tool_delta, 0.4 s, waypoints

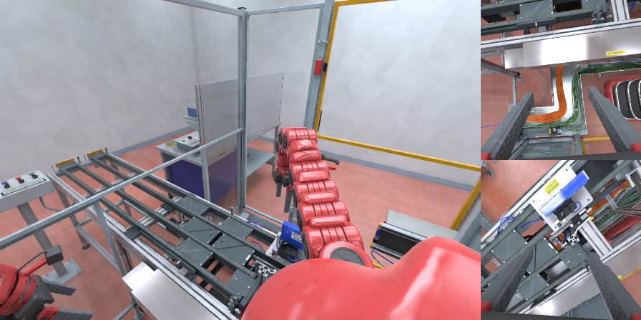R 162 513 653, 0 100 3, 17 3 -98, 80. L -379 522 287, 20 90 38, 81 6 -58, 80. Head -55 27. Camera 907, 0 46 89, 100 0 0

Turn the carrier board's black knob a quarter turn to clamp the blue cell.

R500500500 L500500500500500500477 E500501
